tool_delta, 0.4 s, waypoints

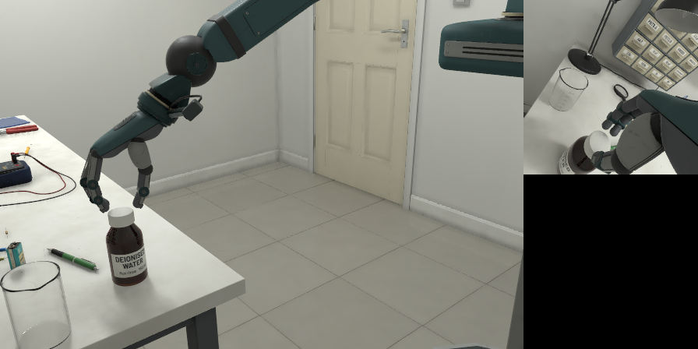R -224 283 677, -4 99 -10, -97 -7 -24, 34, tips 15 23 125, 24 72 125, 6 72 125. Camera 417, -1 34 94, 100 4 0

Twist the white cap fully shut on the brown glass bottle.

R502502498497467454477t502518495i499489498m500490498
